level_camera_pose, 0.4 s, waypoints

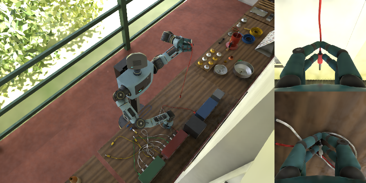R 210 1777 705, -4 100 -8, -91 0 41, 0, tips 19 -2 131, 19 8 132, -19 11 130, -19 -10 131. L 328 1003 980, 71 -16 -69, 70 0 72, 0, tips 19 5 130, 19 -5 131, -19 -12 131, -19 12 131. Base. Camera 2594, -4 85 53, 100 5 0
R553944426496600492409500541000t500500500i500500500m500500500r500500500 L582751495571484431570500572000t500500500i500500500m500500500r500500500 B500500500

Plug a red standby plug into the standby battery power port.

R553944426497600492409500541000t499519488i500470481m500475485r500526485 Lt500482490i500529480m500531481r500468481
